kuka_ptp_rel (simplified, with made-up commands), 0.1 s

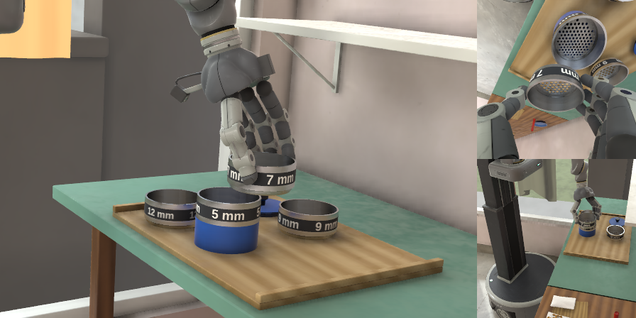R joints -30 42 -17 130 63 -10 -93, 523 25 163, 31 -24 -92, 60 80 0, 97, tips 0 -63 176, 30 52 178, 0 57 178, -30 51 178. Torso joints 946. Camera 96 -1085 427, 32 92 -22, 95 -32 7

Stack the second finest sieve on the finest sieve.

PTP_REL {A1 0.43, A2 -0.31, A3 2.63, A4 0.72, A5 -0.27, A6 -2.24, A7 0.32}
GRIP(82.2)
